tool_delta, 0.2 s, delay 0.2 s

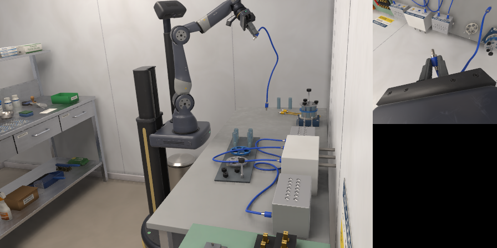R 339 134 1782, 36 72 -59, 8 61 79, 16. Base. Camera 692, -3 31 95, 100 9 0

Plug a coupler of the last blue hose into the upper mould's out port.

R531419533512511532484 B500500500
